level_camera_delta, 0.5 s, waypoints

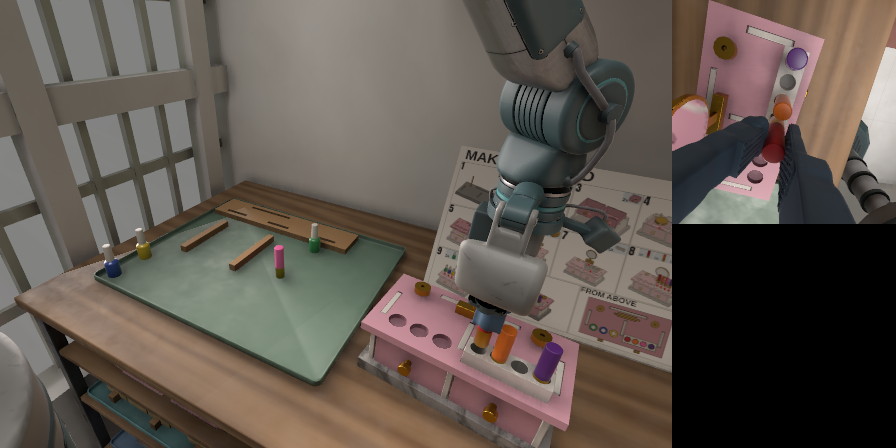R 195 306 331, -1 100 0, -56 -1 -83, 16. Base. Camera 483, 2 49 87, 100 -4 0

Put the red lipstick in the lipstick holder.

R500504502500500500484 B500499500
